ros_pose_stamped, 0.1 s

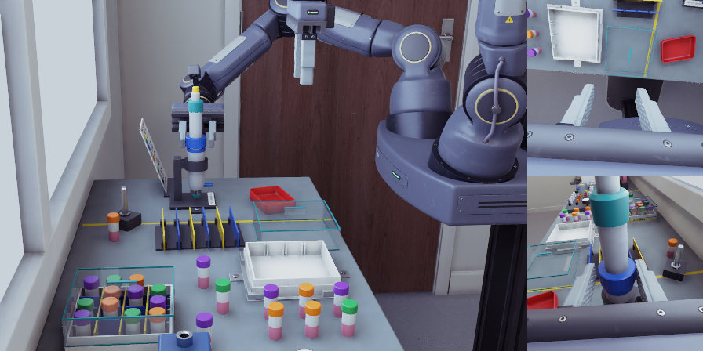R 575 -26 134, 5 96 -26, 100 -5 0, 46. L 402 193 315, 0 0 -100, 0 -100 0, 50. Base. Camera 608 1309 528, -12 -94 -33, -99 12 3
right_pose: {position: {x: 0.5747, y: -0.0262, z: 0.1343}, orientation: {x: -0.574, y: -0.548, z: -0.440, w: 0.419}}
right_gripper: {position: 0.0463}
left_pose: {position: {x: 0.4025, y: 0.1935, z: 0.3146}, orientation: {x: -1.000, y: 0.000, z: 0.002, w: 0.001}}
left_gripper: {position: 0.0501}
base: {forward: 0.0000, left: 0.0000, turn_left: 0.000}

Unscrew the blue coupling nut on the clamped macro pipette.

right_pose: {position: {x: 0.5719, y: 0.0027, z: 0.1354}, orientation: {x: -0.572, y: -0.550, z: -0.439, w: 0.422}}
right_gripper: {position: 0.0457}
left_pose: {position: {x: 0.4020, y: 0.1932, z: 0.3148}, orientation: {x: -1.000, y: 0.000, z: 0.002, w: 0.001}}
base: {forward: -0.0002, left: 0.0001, turn_left: 0.000}
